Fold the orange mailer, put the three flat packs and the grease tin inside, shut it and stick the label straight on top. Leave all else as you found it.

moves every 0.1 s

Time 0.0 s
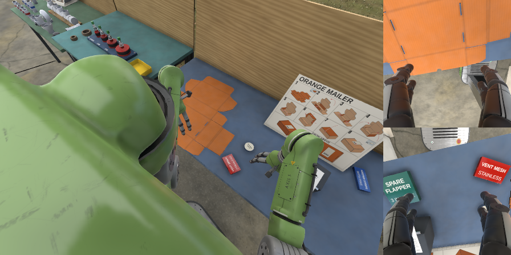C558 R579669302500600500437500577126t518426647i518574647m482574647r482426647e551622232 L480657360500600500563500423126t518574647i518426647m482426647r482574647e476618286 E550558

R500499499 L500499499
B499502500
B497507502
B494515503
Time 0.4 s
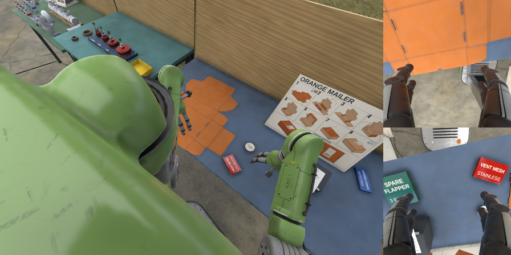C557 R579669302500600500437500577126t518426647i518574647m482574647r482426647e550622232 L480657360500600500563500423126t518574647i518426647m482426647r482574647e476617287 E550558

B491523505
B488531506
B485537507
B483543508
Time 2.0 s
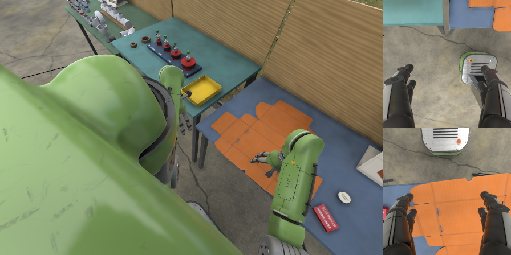C558 R580669302500600500437500577126t518426647i518574647m482574647r482426647e554622230 L481657360500600500563500423126t518574647i518426647m482426647r482574647e480617285 E550558

R501500498 B483543509
B485538508
L501499498 B487531506
B490524505
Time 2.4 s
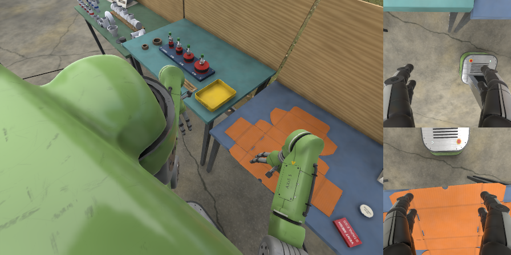C558 R580669301500600500437501577126t518426647i518574647m482574647r482426647e553622230 L481657359500600500563500423126t518574647i518426647m482426647r482574647e479617285 E550558

B493516503
B497509502
hold
hold
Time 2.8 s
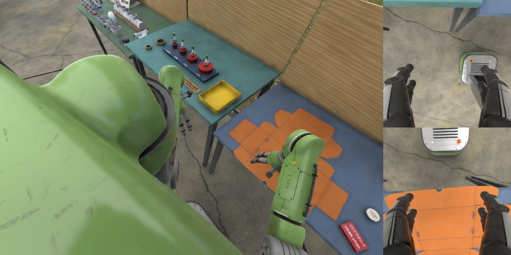C558 R580669302500600500437500577126t518426647i518574647m482574647r482426647e551622232 L481657359500600500563500423126t518574647i518426647m482426647r482574647e477617286 E550558

hold
hold
hold
E498500
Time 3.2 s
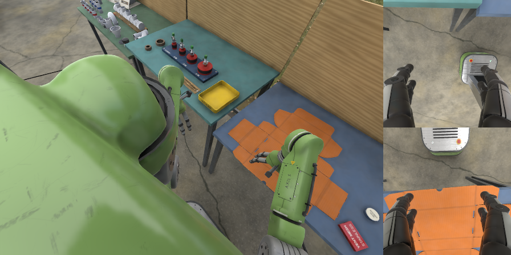C558 R579669302500600500437500577126t518426647i518574647m482574647r482426647e551622232 L480657360500600500563500423126t518574647i518426647m482426647r482574647e476617287 E550558

E483501
E454502
E420504
E390505
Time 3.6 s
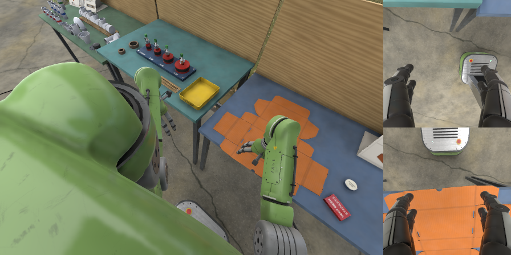C558 R563669318500600500422500562126t518426647i518574647m482574647r482426647e550622243 L454657354500600500578500438126t518574647i518426647m482426647r482574647e466617281 E538558

E372506
E369506
E383506
E410504
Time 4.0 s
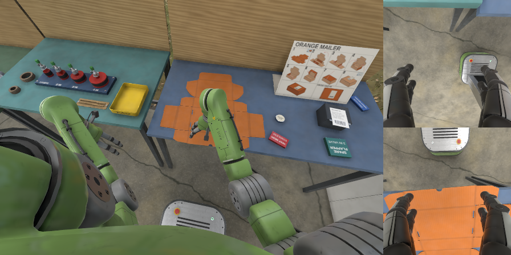C560 R511669340500600500401500514126t518426647i518574647m482574647r482426647e537622269 L399656315500600500599500486126t518574647i518426647m482426647r482574647e446617258 E508560

E446503
hold
hold
hold
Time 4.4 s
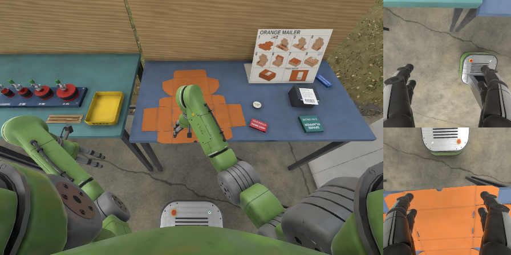C560 R497669340500600500400500500126t518426647i518574647m482574647r482426647e532622274 L389656301500600500600500500126t518574647i518426647m482426647r482574647e443617251 E500560

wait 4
R502500501501500500500
R505500503502500498500
R509501507504499497500
R512501512506498495500
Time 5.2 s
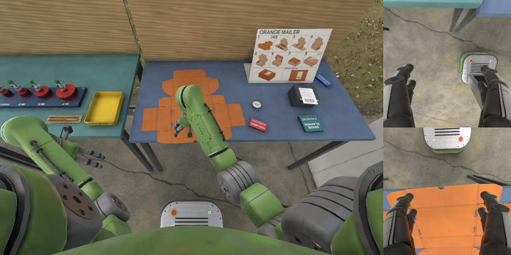C560 R498669342503600503400503500126t518426647i518574647m482574647r482426647e532622274 L389656301500600500600500500126t518574647i518426647m482426647r482574647e443617251 E500560

R516501516508498494500
R520500520510497492500e502498499
R523499524511496490500e502497499
R526497528513495489500
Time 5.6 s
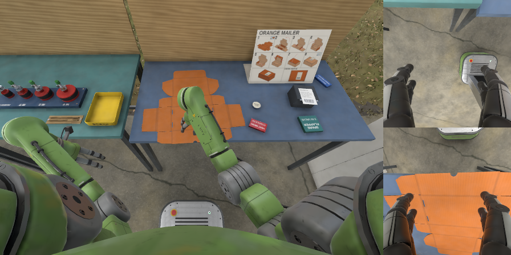C560 R506670352514598516401514496126t518426647i518574647m482574647r482426647e533623274 L389657301500600500600500500126t518574647i518426647m482426647r482574647e443617251 E500560

R528495531515494487500
R529490534517493486500
R529486537518492485500
R528482539519491483500
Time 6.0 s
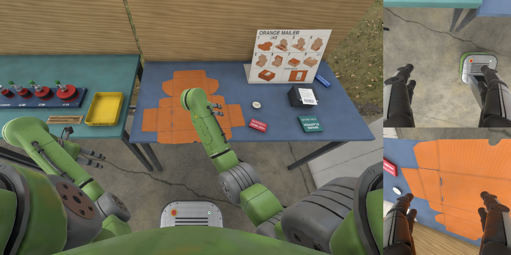C560 R519666367529587539407535492126t518426647i518574647m482574647r482426647e534625274 L389657301500600500600500500126t518574647i518426647m482426647r482574647e443617251 E500560

R526477539520489482500
R523472539521487481500
R518468539521486480500
R511465537521484479500
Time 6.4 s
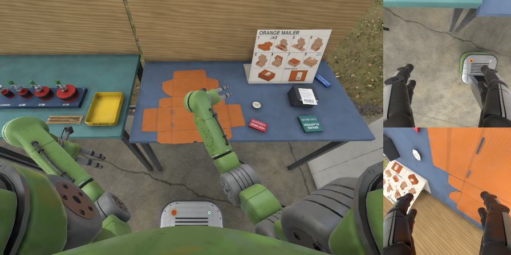C560 R529655385540562567422561490126t518426647i518574647m482574647r482426647e535628274 L389657301500600500600500500126t518574647i518426647m482426647r482574647e443617251 E500560

R503463534521482478500
R495462531520480478500
R487463527519478478500
R478466521518476477500
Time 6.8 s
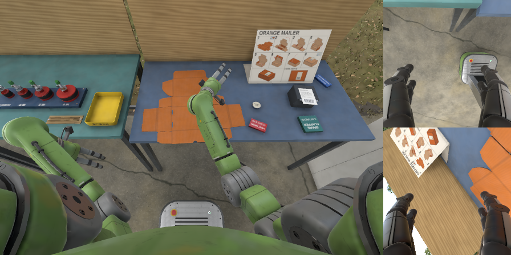C560 R527638400532528590448585492126t518426647i518574647m482574647r482426647e536630273 L389657301500600500600500500126t518574647i518426647m482426647r482574647e443617251 E500560

R470471515517474476500
R463478509515472476500
R457487502512471477500
R453495495510471477500
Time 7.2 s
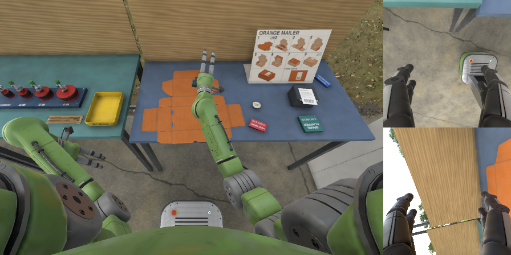C560 R510628405500503600483599497126t518426647i518574647m482574647r482426647e538632270 L389657301500600500600500500126t518574647i518426647m482426647r482574647e443617251 E500560

R451504488508470477500
R451513481506469477500
R457518477504470478500e504473499 Le500499500
R468517478503471479500
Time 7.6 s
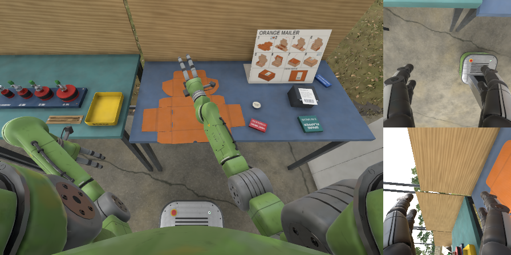C560 R491630400463499593512599506126t518426647i518574647m482574647r482426647e539621269 L389656301500600500600500500126t518574647i518426647m482426647r482574647e443616251 E500560

R472523486501470473500
R483529498500473468500
R498531509500479469500
R509531513499484470500
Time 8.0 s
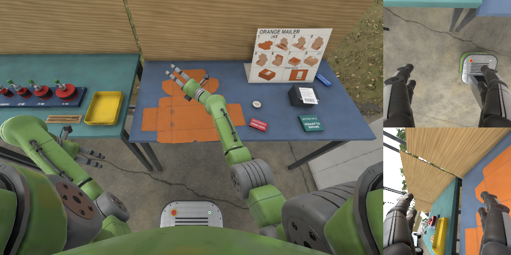C560 R483641398436519574547586519126t518426647i518574647m482574647r482426647e540617277 L389656301500600500600500500126t518574647i518426647m482426647r482574647e443616251 E500560

R519534512497488470500
R529533511495491470500
R537530511493494471500
R543527511492497473500
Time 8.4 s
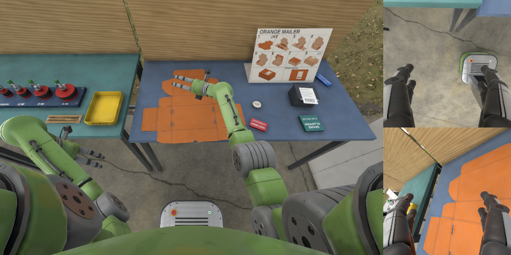C560 R494656403441551563576560523126t518426647i518574647m482574647r482426647e541609289 L389656301500600500600500500126t518574647i518426647m482426647r482574647e443616251 E500560

R546523509491499475500
R547518507491501477500
R546512505492502479500
R543508503493503481500
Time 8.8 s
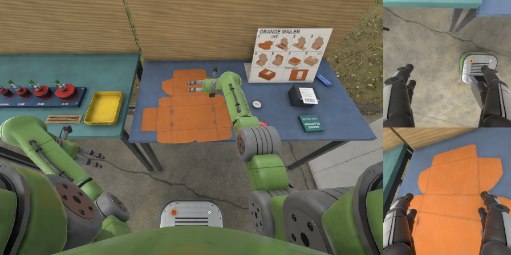C560 R514666406462575555592534518126t518426647i518574647m482574647r482426647e544602296 L389656301500600500600500500126t518574647i518426647m482426647r482574647e443616251 E500560

R539505502494504484500
R532503501495503487500
R525501500496503490500
R518499500497502493500
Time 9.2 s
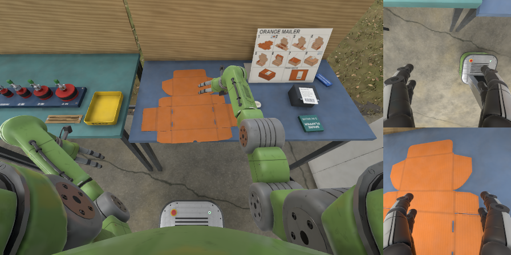C560 R529668407480584550598517512126t518426647i518574647m482574647r482426647e545599300 L389656301500600500600500500126t518574647i518426647m482426647r482574647e443616251 E500560

R510500499
R504499499499501499500
hold
hold
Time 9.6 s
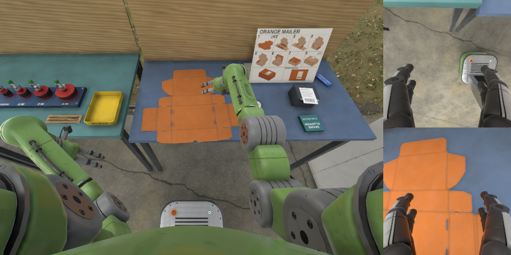C560 R532668407483586548599514510126t518426647i518574647m482574647r482426647e545598301 L389656301500600500600500500126t518574647i518426647m482426647r482574647e443616251 E500560

hold
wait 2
R500499498
hold
Re500530494
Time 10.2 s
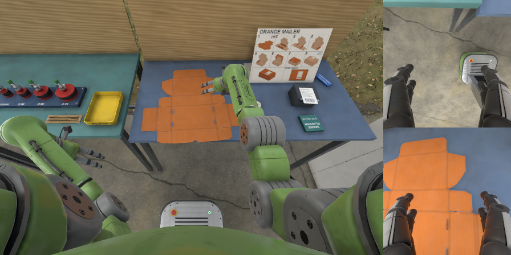C560 R532668407483586548599514510126t518426647i518574647m482574647r482426647e545598301 L389656301500600500600500500126t518574647i518426647m482426647r482574647e443616251 E500560

hold
hold
R501499499 L505493519502500499500
Re500499501 L509487539505499499500e488497517
L511484547506499499500e487496520
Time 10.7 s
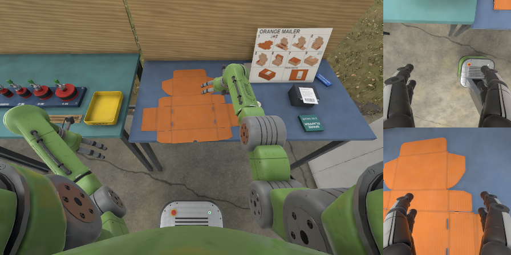C560 R532667407483586548599514510126t518426647i518574647m482574647r482426647e545597301 L391652312501600504600499501126t518574647i518426647m482426647r482574647e440614254 E500560

L512485547506500499500e488495521
L515487546506500499500e491495520
L519490543507499498500e494498518
Re500499501 L523492540508499498500e498501516
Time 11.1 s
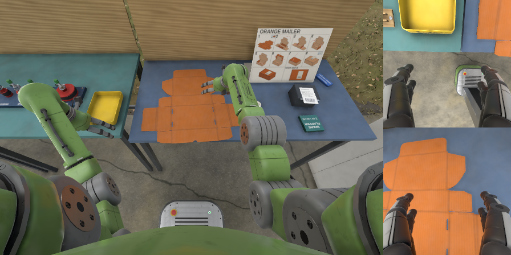C560 R532668407483586548599514510126t518426647i518574647m482574647r482426647e545597301 L398647331503599512600497501126t518574647i518426647m482426647r482574647e437612263 E500560

L527496539508499498500e501502513
L531500537507499499500
L535503535507499499500
L537504534508499498500
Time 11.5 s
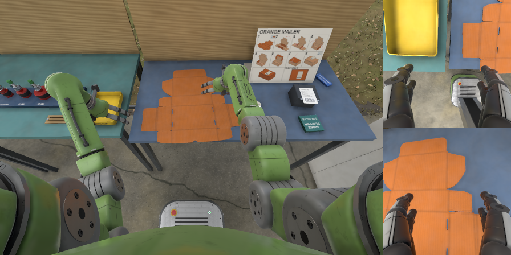C560 R532668407483586548599514510126t518426647i518574647m482574647r482426647e545597301 L412648348505598521600495502126t518574647i518426647m482426647r482574647e438613268 E500560

L538505533508499498500
L538506533508500498500
L538507534508500498500
L537508534508499498500
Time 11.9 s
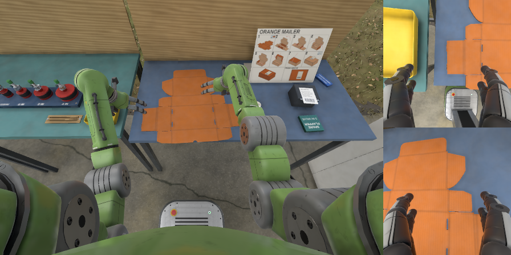C560 R532668407483586548599514510126t518426647i518574647m482574647r482426647e545597301 L428651363507595531600492502126t518574647i518426647m482426647r482574647e441616272 E500560

L536510534508499498500
L534512534507499499500
L533513535507499499500
L533515535507500499500
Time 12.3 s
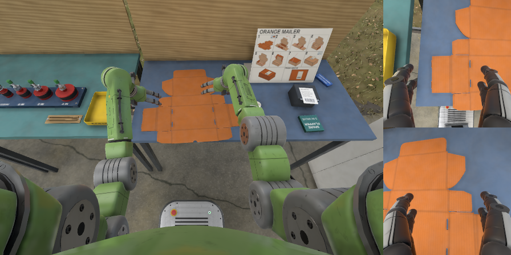C560 R532668406483586548599514510126t518426647i518574647m482574647r482426647e545597300 L442656378508592539599490503126t518574647i518426647m482426647r482574647e444618278 E500560

L532517536507500498500
L531518536506499498500
L531518536506499499500
L531517535507500499500
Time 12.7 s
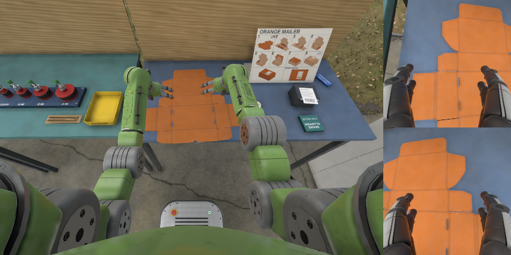C560 R532668406483586548599514510126t518426647i518574647m482574647r482426647e545597300 L456664394510588546599487503126t518574647i518426647m482426647r482574647e448618287 E500560

L529516533507500499500
L518510520
L507503506
hold
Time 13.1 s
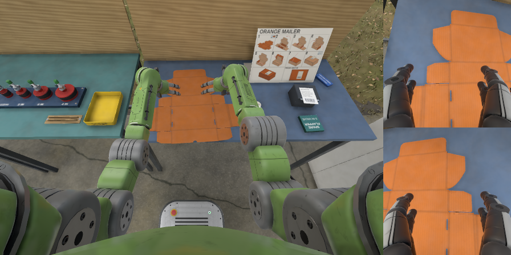C560 R532668406483586548599514510126t518426647i518574647m482574647r482426647e545597300 L462668401510586550599487502126t518574647i518426647m482426647r482574647e451618293 E500560

hold
hold
R500499499
R501508499e500510501 L501509500e500498502
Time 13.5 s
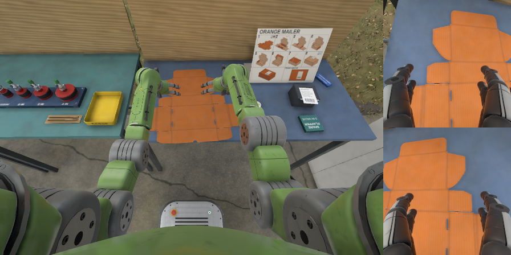C560 R532668406483586548599514510126t518426647i518574647m482574647r482426647e545597300 L462668402511586550599486502126t518574647i518426647m482426647r482574647e451618293 E500560

R503524499e500509501 L503524500e501509502
R504534498 L504534499
R504533499 L504533499
R503525498 L503525498
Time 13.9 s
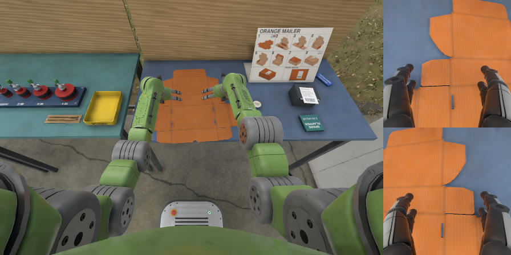C560 R533681406483586548599514510126t518426647i518574647m482574647r482426647e546601302 L464681402511586550599487502126t518574647i518426647m482426647r482574647e452621293 E500560

R501516497 L502515497
R498507495 L502507495
R496501492 L504503493
R496500488 L504500490
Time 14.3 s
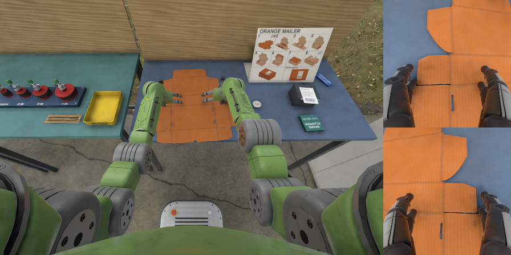C560 R533684404483586548599514510126t518426647i518574647m482575646r482426647e545603302 L465684400511586550599487502126t518574647i518426647m482426647r482574647e452622292 E500560

R497500486500501500500 L502499488
R499500484 L501499486500501500500
R500500482500501500500 L501499484
R500500480m500498501 L500499482500501500500
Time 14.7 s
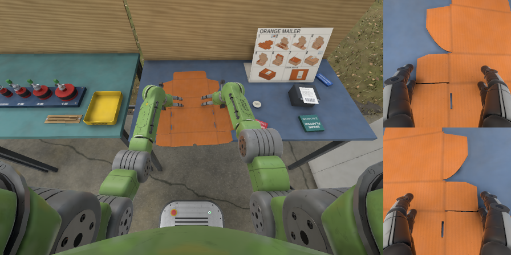C560 R532684398484586549599513509126t518426647i518574647m482575646r482426647e545605295 L466684394511586550599487501126t518574647i518426647m482426646r482574647e452625286 E500560

R500500478500501500500 L500500480
R500499476 L500500479500501500500
R500500475500501501500 L500500478
R500500475500502501500 L500500478500501499500
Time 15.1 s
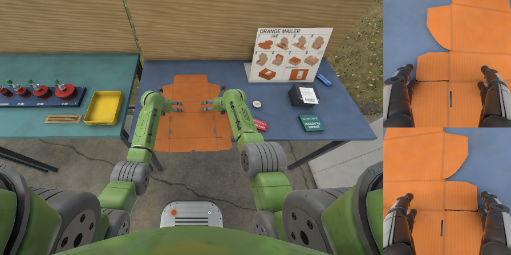C560 R532684388485586549599514507126t518426647i518574647m482574647r482426647e545606285 L466684385511586550599487500126t518574647i518426647m482425646r482574647e451628278 E500560

R500500475 L500500478500501499500
R500500476 L500500479500501500500m500502501
R500500477499501500500 L500501480500501500500
R500500479 L500500481
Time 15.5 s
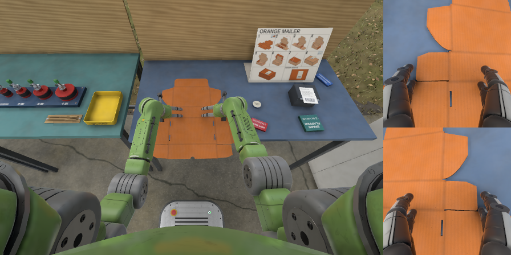C560 R532684378485586549599513506126t518426647i518574647m482574647r482426647e545607275 L466684377512586550599487498126t518574647i518426647m482425646r482574647e451630269 E500560

R500501481500501500500 L500500483499501499500
R500500483 L500500485
R499500485 L500500487500501500500
R499500489 L500501490
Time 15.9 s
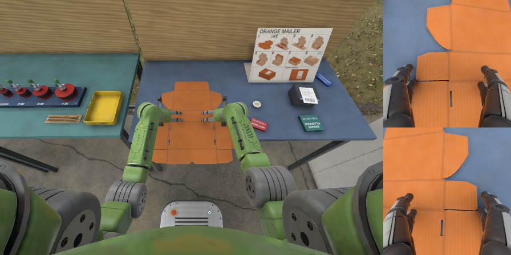C560 R532684372486586549599513505126t518426647i518574647m482574647r482426647e546606268 L466684371513586550599487497126t518574647i518426647m482425647r482574647e450631264 E500560

R500500495
R501489499m500498500 L500489500m500502501
R501468501 L499470502
R500459496501497498500m500500499 L503461499497500500500m500501500
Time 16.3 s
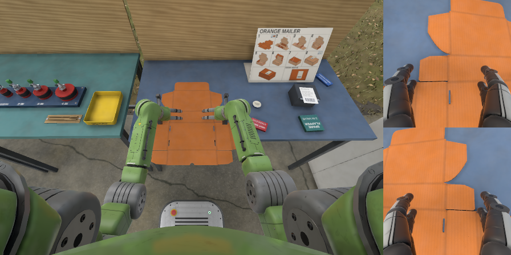C560 R532676371486586550599513506126t518426647i518574647m482572647r482426647e546607265 L465676371513586549599487497126t518574647i518426647m482427647r482574647e450630263 E500560

R498467485502490494500m500501500 L513469492490500502500m500500499
R496480474504483490500m500502500 L524482486483500504500m500499499
R494491465505477486500 L534495480477500506500
R492498461505474485500 L541503477473501507500
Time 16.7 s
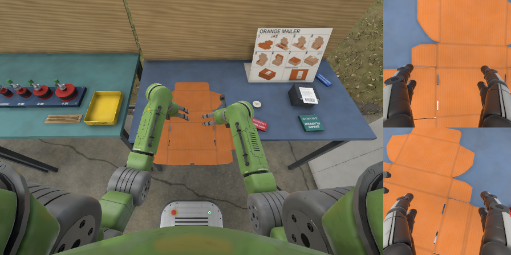C560 R530668360486585551595496532126t518426647i518574647m482574647r482426647e547610253 L477671364507597525600493499126t518574647i518426647m482427646r482574647e454622272 E500560

R492500460505473484500 L543505476472501508500e525476541
R492500459505473484500 L533503480478501506500
R491499459506473484500 L516501490489500503500
R491499458506473484500
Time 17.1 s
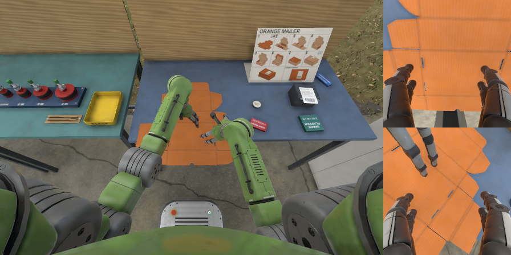C560 R526668343486584553571472564126t518426647i518574647m482574647r482426647e548610236 L487673357500600501600500500126t518574647i518426647m482427646r482574647e461615283 E500560

R491498458506473485500 L499499498499500500500
R491499458505472485500 L499499498
R491500459505472484500
R492500460505473484500
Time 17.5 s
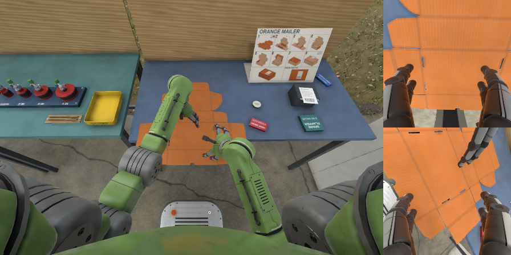C560 R523668326484583554533453582126t518426647i518574647m482574647r482426647e554618220 L487673357500600500600500499126t518574647i518426647m482427646r482574647e462615284 E500560

R492499460506473484500
R493499468504479488500
R496500483502489494500
hold
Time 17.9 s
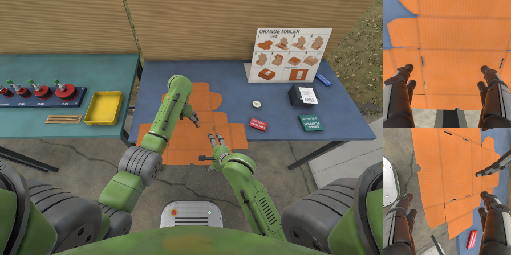C560 R521667315482582554505446584126t518426647i518574647m482574647r482426647e562620211 L487673357500600500600500499126t518574647i518426647m482427646r482574647e461615285 E500560

Re498523504
hold
Re498522504
hold
R499500498 L500498498
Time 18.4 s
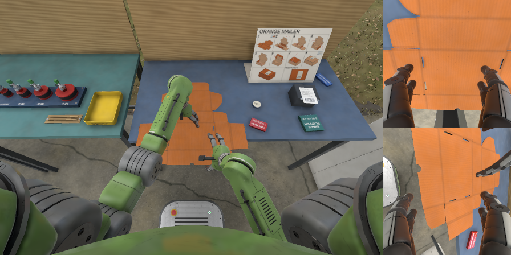C560 R521668315482582554505446584126t518426647i518574647m482574647r482426647e562620211 L487673357500600500600500499126t518574647i518426647m482427646r482574647e462615284 E500560

Re499523504
Re499523504
Re498523504
Re499523504
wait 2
R499500499 L499500499
R499504499e500508501 L499504499e500505500
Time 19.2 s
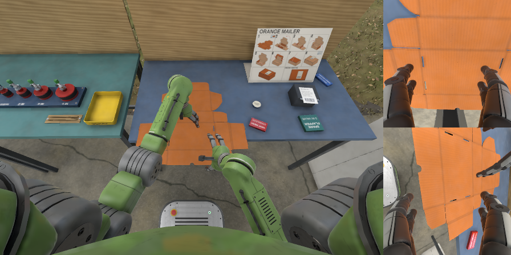C560 R521668315482582554505446584126t518426647i518574647m482574647r482426647e562620211 L487673357500600500600500499126t518574647i518426647m482427646r482574647e462615284 E500560

R500511499e500515501 L500511499e500512500
R500515499e500518501 L500515499e500517500
R500512499e500512501 L500512499e500513500
Re500505501 L499506499
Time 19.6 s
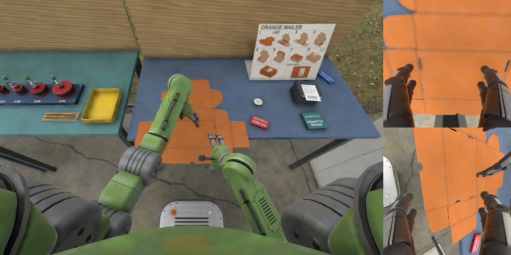C560 R521667315482583554505446584126t518426647i518574647m482574647r482426647e562620211 L487672357500600500600500500126t518574647i518426647m482427646r482574647e462614284 E500560

hold
R499500499
L500499499
hold
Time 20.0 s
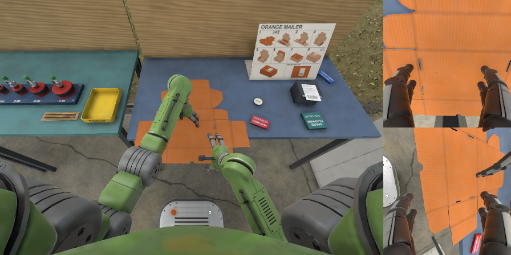C560 R521667315482582554505446584126t518426647i518574647m482574647r482426647e562621211 L487673357500600500600500499126t518574647i518426647m482427646r482574647e462615284 E500560

R500501499t500504500i500497500m500496500r500503500 L500503499
R501506497t500509500i500491500m500491500r500509500e501505498 L500517498e500501499
R501512495t500512500i500488500m500488500r500512500 L501528498500500499500
R501514494t500510500i500489500m500489500r500511500 L501525498
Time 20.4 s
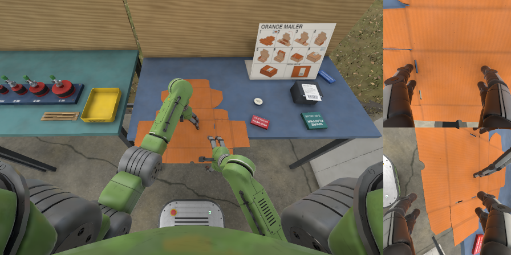C560 R521670315482582554506446584114t518435647i518565647m482565647r482435647e562621210 L487679356500600499600500499126t518574647i518426647m482427646r482574647e462615284 E500560

R500514495t500503500i500499500m500499500r500501500 L500516499
R500513497t500504502i500489502m500489502r500511502 L500512499
R500513499t500496500i500498500m500498500r500502500 L499512499
R500514500501500500500t500501499i500498499m500498499r500502499
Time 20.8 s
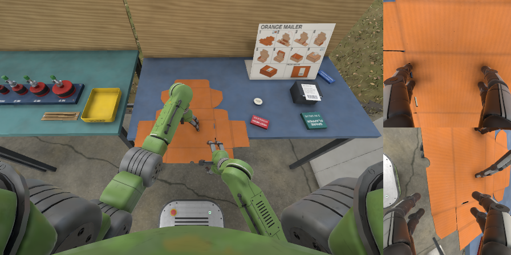C560 R521676314482582554505446584100t518440648i518556648m482556648r482444648e563622210 L488683358500600501600500500126t518574647i518425646m482425646r482574646e462617285 E500560

R500514503t500502499i500503499m500503499r500497499 Lm500501501
R499512507t500512501i500485501m500485501r500515501 L499512499i500502501
R499510510t500502500i500500499m500500499r500500499
R500505517i500503499m500503499r500497499e496503504 Lm500502501e499511498
